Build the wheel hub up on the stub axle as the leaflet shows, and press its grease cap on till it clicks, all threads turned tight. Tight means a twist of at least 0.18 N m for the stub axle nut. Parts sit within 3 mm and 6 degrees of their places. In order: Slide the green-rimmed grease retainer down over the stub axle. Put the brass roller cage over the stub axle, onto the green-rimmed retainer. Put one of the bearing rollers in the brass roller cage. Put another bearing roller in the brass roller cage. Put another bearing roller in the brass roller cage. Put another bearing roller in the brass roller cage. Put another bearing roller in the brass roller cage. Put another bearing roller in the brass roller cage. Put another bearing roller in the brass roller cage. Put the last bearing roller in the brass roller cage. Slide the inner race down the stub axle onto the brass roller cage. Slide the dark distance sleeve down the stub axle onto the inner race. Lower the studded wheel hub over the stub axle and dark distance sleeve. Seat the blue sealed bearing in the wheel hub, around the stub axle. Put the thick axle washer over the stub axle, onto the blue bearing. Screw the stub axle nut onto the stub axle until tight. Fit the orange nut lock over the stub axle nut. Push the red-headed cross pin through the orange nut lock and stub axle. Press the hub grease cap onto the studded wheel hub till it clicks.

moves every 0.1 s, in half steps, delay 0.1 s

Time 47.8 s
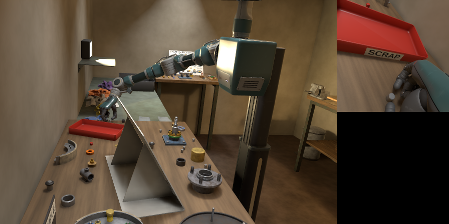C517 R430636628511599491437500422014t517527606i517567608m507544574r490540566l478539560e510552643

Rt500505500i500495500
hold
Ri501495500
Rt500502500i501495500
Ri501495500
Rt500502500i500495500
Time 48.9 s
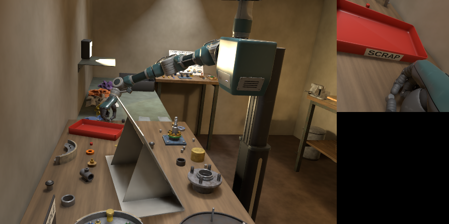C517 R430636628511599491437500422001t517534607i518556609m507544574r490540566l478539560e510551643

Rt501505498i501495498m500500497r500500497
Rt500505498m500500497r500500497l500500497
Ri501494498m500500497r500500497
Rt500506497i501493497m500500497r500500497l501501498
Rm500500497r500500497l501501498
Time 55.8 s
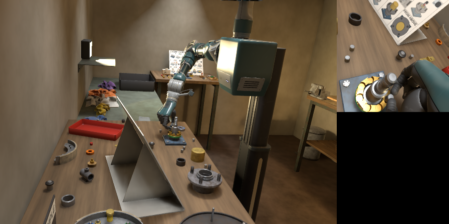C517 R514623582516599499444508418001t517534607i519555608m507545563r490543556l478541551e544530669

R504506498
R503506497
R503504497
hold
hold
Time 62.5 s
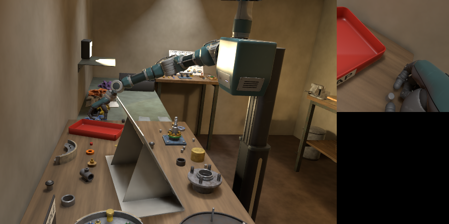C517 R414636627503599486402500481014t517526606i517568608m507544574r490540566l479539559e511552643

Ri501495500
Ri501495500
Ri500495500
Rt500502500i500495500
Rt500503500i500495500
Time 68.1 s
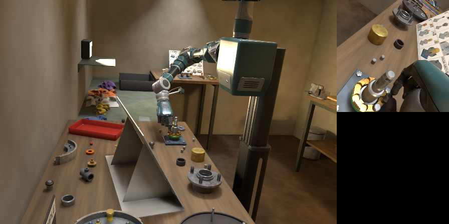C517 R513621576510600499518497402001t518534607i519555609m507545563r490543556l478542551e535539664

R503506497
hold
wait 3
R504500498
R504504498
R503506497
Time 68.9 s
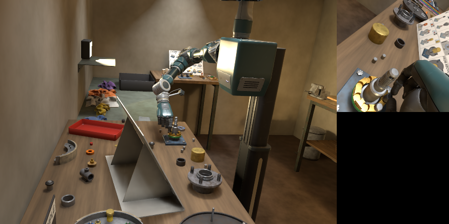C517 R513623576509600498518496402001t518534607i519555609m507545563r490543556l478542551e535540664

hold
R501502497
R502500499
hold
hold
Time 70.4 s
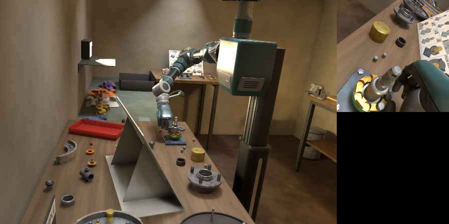C517 R513625576510600498518496402008t517530607i518562608m507544568r490542559l478540554e535541664

R499486498m499500505r500500502l500500502
R497474497m500500502r500500502e499482503
R491470495m500500502r500500502l501500502
R487474495r500500502
R491484495r500500502l500500502
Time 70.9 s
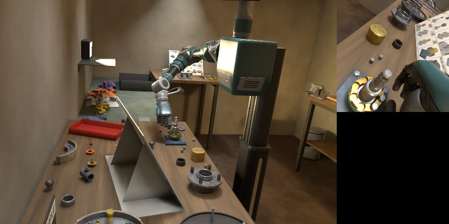C517 R511620576509600498518497402008t517531607i518564608m506544573r490541564l478540558e534538664

hold
Rr500499501l500500501
Rr500499501
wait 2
R515490480500482500500t500496500i499504500
R528484461502464499500
R542486446504450498500
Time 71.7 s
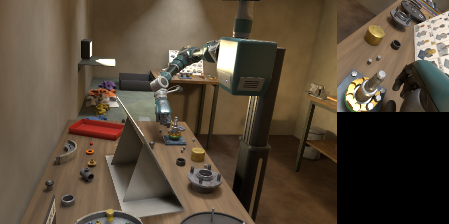C517 R511618574510600499522496403010t517529607i518565608m506544574r490540566l478539559e533539663

R547496444505444498500
R552504446504440498500
R554512449504440500500
R555528456504440500500
R551542462504444500500e445546426
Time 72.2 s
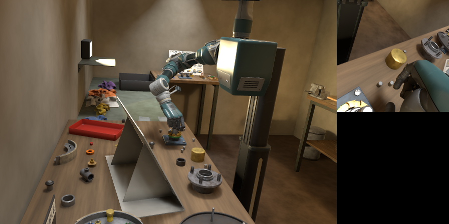C517 R523618561510599507566499425014t517527607i517568608m506544574r490540566l478539559e518550650

R540550473504458498500
R528546483502472499500
R515528493502486499500
R505510498
R501500497
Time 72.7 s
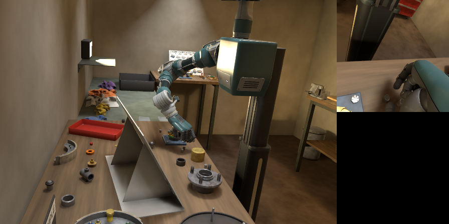C517 R531628555507599512587500451014t517527607i517568608m506544574r490540566l478539559e509560636

hold
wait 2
R506512495
R511524491
R511528491
R507526492
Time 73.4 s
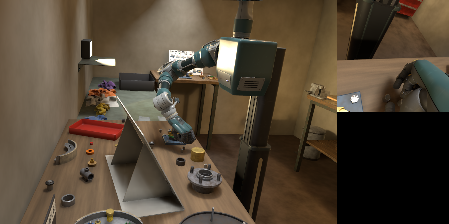C517 R532631555507599512587500451014t517527607i517568608m506544574r490540566l478539559e509561635

R505522496
R504518498
hold
hold
hold
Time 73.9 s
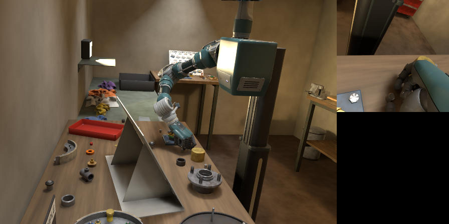C517 R533636554507599513587500451014t517527607i517568608m506544574r490540566l478539559e509564634

Rt500505500i501495500
hold
Ri501495500
Rt500502500i500495500
Ri500495500
Rt500502500i500495500
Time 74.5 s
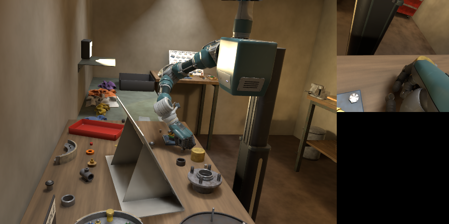C517 R533636554507599512587500451006t517532607i518562608m506544574r490540566l478539559e509564634

Rt500503500i501495500
Rt500503500i501495500
hold
Rt500501498i500498498
Rt500503497i500496497m500500498r500500498l501500498
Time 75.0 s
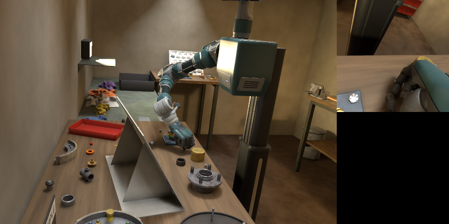C517 R533635554507599512587500451001t517534607i519556609m506544574r490540566l478539559e509564634

Rm500500497r500500497
Rt501505498i501495498m500500497r500500497l501500497
Rm500500497r500500497
Rt501506497i501494497m500500497r500500497l500500498
Rm500500497r500500497l500500498
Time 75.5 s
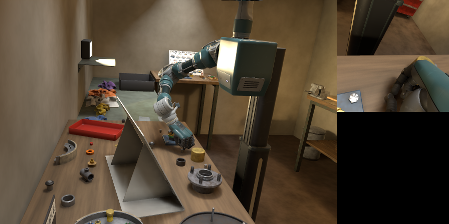C517 R533635554507599512587500451001t517534606i519555608m506544570r490540562l479540556e509564634

hold
R502494499m500500497r500501497l500501498
R502478499
R496462506t501507497i502493496m500500497r500501498l500501498
R483450516500502500500
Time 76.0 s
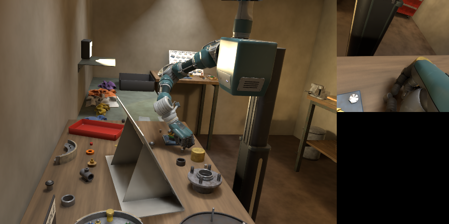C517 R532634554507599512587500451000t518534606i519555608m506544566r490541558l478540553e509563634

R466448533500506500500m500501498r499501498l500501498
R451450546500508500500
R447456552500508500500
R450462549500506500500
R458476539501506502500
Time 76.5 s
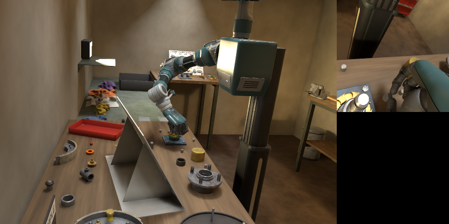C517 R523621563508599512585500447001t518534606i520555608m506545563r490542556l478542551e512553644

R469492529
R480502518
R493502508502502499500
R500500500
hold
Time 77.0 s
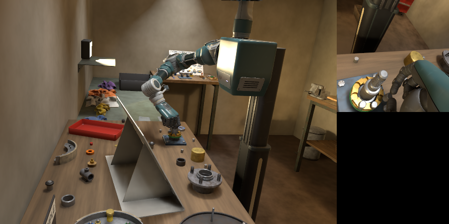C517 R515619570508599512583500444001t518534606i520555608m506545563r490542556l478542551e515549648

hold
R507508501491500504500
R512516503484500507500
R512518503485500507500
R508514499e507498506
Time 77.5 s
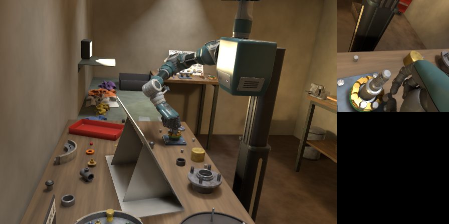C517 R516620570506600506583499444001t518534606i520555608m506545563r490542556l478542551e517549651

R503510497e498496501
hold
hold
hold
hold
hold
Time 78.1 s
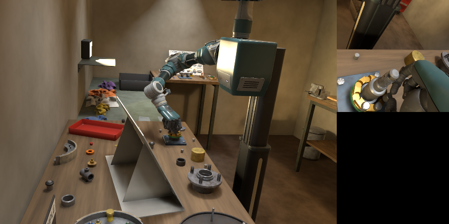C517 R517623571504600503583498444001t518534606i520555608m506545563r490542556l478542551e518549651

hold
R502500499
R502504499
R502506499t503507497i500493496r500501500
R504504498
R504502498
hold
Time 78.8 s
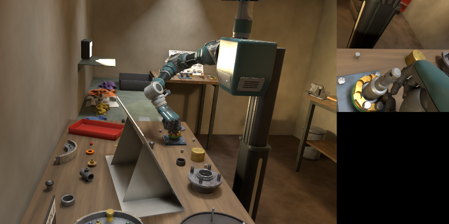C517 R517624571504600503583498444001t520534607i519555608m506545563r490542556l478542551e518549651

hold
R502502499
R502506499t500505498i501495498
Rt500502499i500498499
Rt500499500i500501500
Rt500498500i500502500
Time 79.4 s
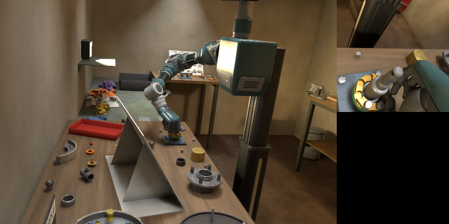C517 R517625571504600503583498444001t520534607i519555608m506545563r490543556l478542551e518549651

Rt500497500i500503500
Rt499496500i499507500m500499504r500500503l500499503
Rt499498500m500498507r500499504
Rm500499507r500497504l501498506
R503498497t499500500m500500506r500499505
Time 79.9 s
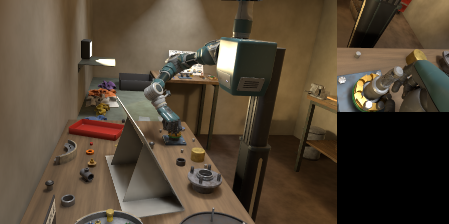C517 R517625571504600503583498444007t519530607i518562608m506543567r490542559l478541553e518549651

R502486495r500499505l500500503
R499474492m500500503r500500504l500500502
R494470487
R493474484l501500501
R495484489r500500501l501500501
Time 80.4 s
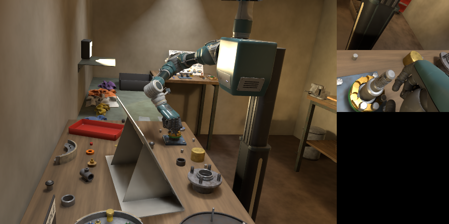C517 R516621569504600503583498444007t518531607i518563608m506543574r490540565l478539558e517548651

R500494496
hold
hold
hold
R515498476500494500500t499498500i499502500
R532494450502490499500t499496500i499504499
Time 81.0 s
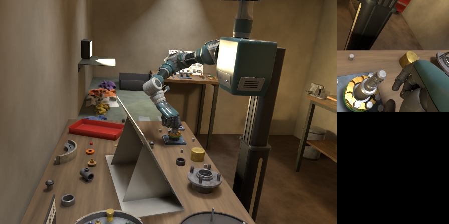C517 R515619568504600503583498444007t518531607i518563608m506543574r490540566l479539559e516548650

R547492424504484498500
R555490412504480498500
R561492402504478498500t500499500i500501500e440538400
R567494395504478500500
R569500394504478500500
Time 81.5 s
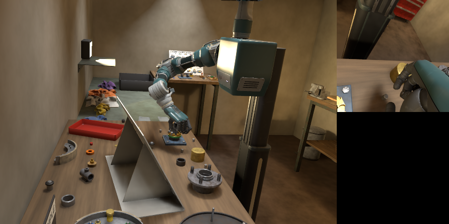C517 R526617550505600507590498456013t517527607i517567607m506543574r490540566l479539559e505557633

R569508394506476499500
R564520399504478498500
R561528407504480498500
R553532419503482501500
R544532432503484501500e506522405
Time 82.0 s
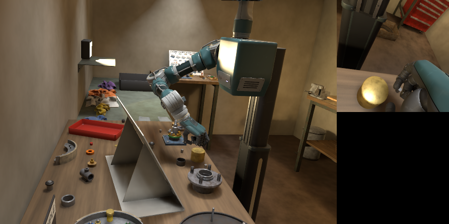C517 R543620524504599512597499475014t517527607i517567608m506543574r490540566l479539559e496568599

R532534450500490500500
R523532468500494500500
R512522483
hold
hold
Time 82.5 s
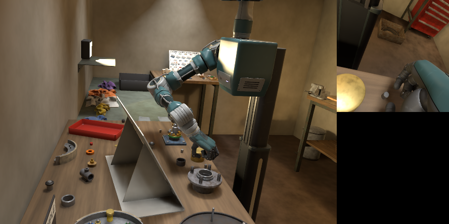C517 R550628512502599514599500483014t517527607i517567608m506543574r490540566l479539559e499573582

hold
R509510500
R518522501
R521528502
R515526500
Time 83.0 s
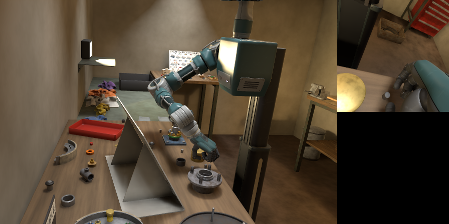C517 R551630513502599514599500483014t517527607i517567608m506543574r490540566l479539559e500574583

R508524499
R504518498
R502510499
hold
hold
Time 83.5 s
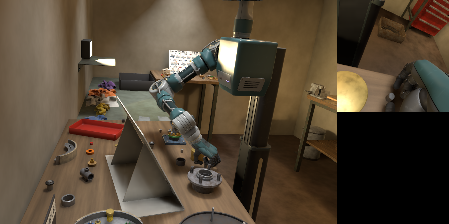C517 R553636513502599514599500483014t517527607i517567608m506543574r490540566l479539559e502577582

R502500499t500503500i500497500
Rt500505500i500495500
hold
Ri500495500
Rt500502500i500495500
Ri500495500
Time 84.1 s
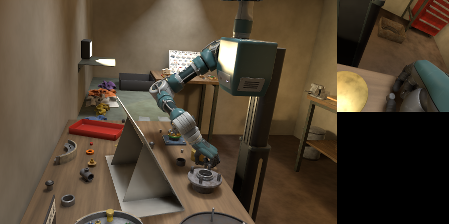C517 R553636513502599514599500483006t517531607i518562608m506543574r490540566l479539559e502577582

Rt500502500i500495500
Rt500503500i500495500
Rt500504500i500495500
Rt500500499i500499499
Rt501502497i501497497m500500499r500500498l500500499
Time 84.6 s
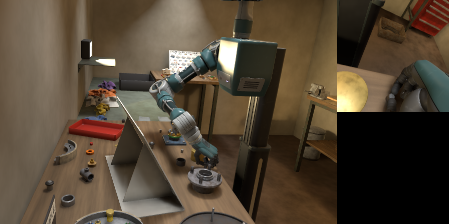C517 R553635513502599514599500483001t517534607i518556609m506543574r490540566l479539559e502577582

Rt501503497m500500497r500500497l500500497
Rt501504498i501496498r500500497
Ri501495498m500500497r500500497l501500498
Rt500505498i501494498m500500497r500500497l501501498
Ri501494497m500500497r500500497l501501498
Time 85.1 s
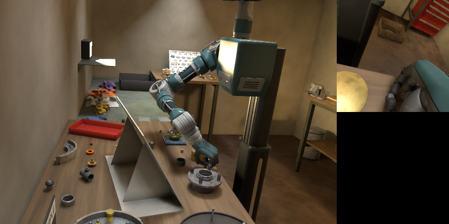C517 R553636513502599514599500483000t518534606i519556608m506543570r490540562l479540556e502576582

Rm500500497r500500497l500500498
R502498499i501494497m500500497r500501497l500500498
R502484499
R496468502500498500500t501506497m500500497r500501498l500501498
R474458512500496500500
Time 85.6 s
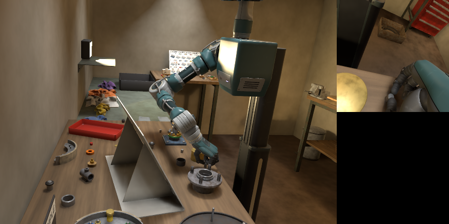C517 R553633513502599514599500483000t518534606i519556608m506543566r490541558l479540553e501576582

R450458525500492500500
R424466541500486500500m500501499r500501499l500501499
R409474556502482499500
R410478573502482499500e476452563
R421478588501482502500m500501499r499501499
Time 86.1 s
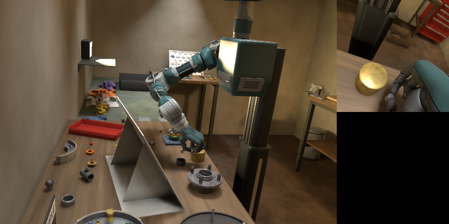C517 R536625523501599514600500494001t518534606i519556608m506544563r490542556l478542551e496568590

R439478602501480502500
R454478611501480502500
R472480613502482499500
R488480611502484499500
R501484598503486501500e521466585
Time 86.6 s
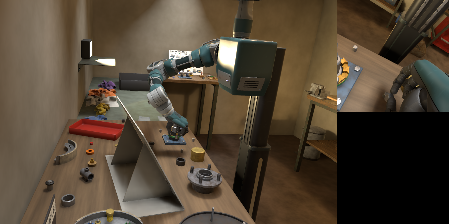C517 R523619550499599513599500510001t518534606i519556608m506545562r490543556l478542551e495557614

R506488585501488502500e521466572
R505500564502492499500e522482554
R505508544502494499500e519492537
R504510523
hold
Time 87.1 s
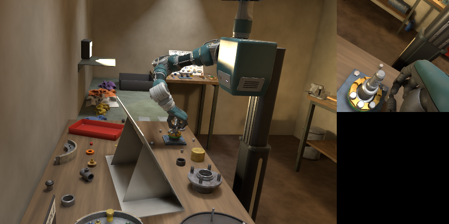C517 R523618568498599513598500518001t518534606i519556608m506545562r490543556l478542551e500551630

hold
hold
R502508505498500501500
R503516512496500500500
R505520511496500500500
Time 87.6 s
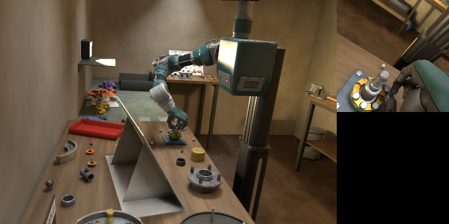C517 R523620569497599513598500519001t518534606i519556608m506545562r490543556l478542551e501551631

R502516505496500502500
R502510499
hold
hold
hold
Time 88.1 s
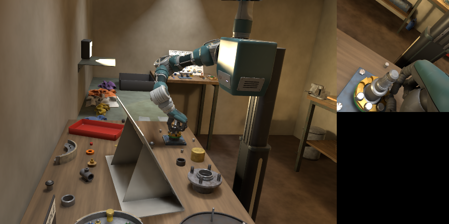C517 R523623571497599511598501519001t518534606i519556608m506545562r490543556l478542551e503552634

hold
R504502498
R504504498
R504506498
R502504499
R502502499
hold
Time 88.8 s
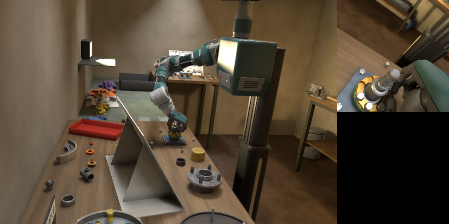C517 R523624571497599511598501519001t518534606i519556608m506545562r490543556l478542551e503553633

hold
R502502499
R502506499t500504498i500495497
Rt500501499i500498499
Rt500499500i500501500
Rt500498500i500502500
Rt500497500i500503500
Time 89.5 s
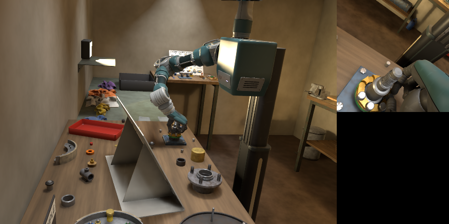C517 R523625571497599511598501519002t518534606i519556608m506545562r490543556l478542551e503553633

Rt500496500i500506500m500499504r500500503l501498502
Rt500499500i499505500m500498507r500499504l500499503
Rm500498507r500498507l501498506
R503498497t499500500i499502500m500500506l500499504
R504486494t500499500m500501505r500500503
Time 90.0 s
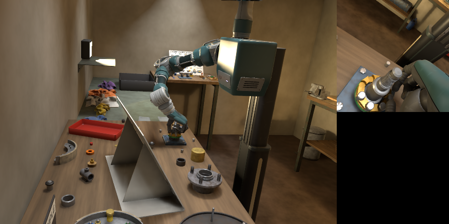C517 R523625571497599511598501519007t518531606i518562608m506543569r490541560l478540555e503553633

R505474491r500500502l500500502
R505470487m500500502r500500502
R505474482r500500502
R505484487l501500501
hold
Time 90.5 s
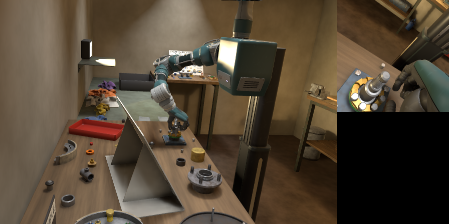C517 R524619568497599511598501519009t518530606i518564608m506543574r490541565l478540558e502552632

hold
R502500499
R499498498500504500500t500498500i500503500
R490488502500524500500t500496500i500504500
R477476508500544500500
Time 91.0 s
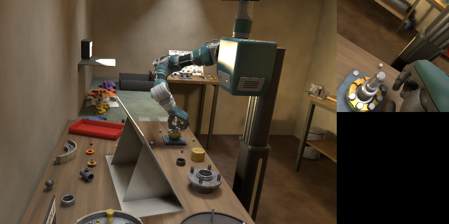C517 R523618568497599511599501516011t518529606i518565608m506543574r490541566l479539559e501552632

R471468513500556500500
R471468513500560500500
R473468512502560499500
R471470513502560499500e538466551
R471470513500558500500
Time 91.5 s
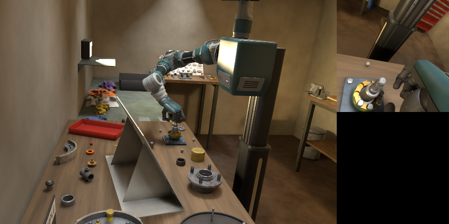C517 R516611571503599511594501467015t518526606i518568608m506543574r490541566l479539559e509546645

R470470516500558500500
R471472519500558500500
R471476524500558500500
R470478527500558500500
R469480529500558500500
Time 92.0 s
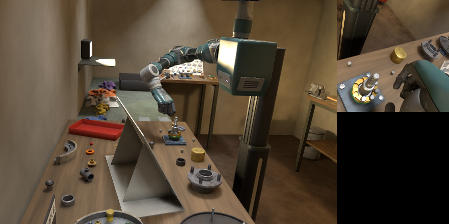C517 R508604577509599508565501424015t518526606i518568608m506543574r490541566l479539559e521538657

R466482533500560500500
R466484537500560500500
R466486542500558500500
R467488543500558500500
R467490548500558500500
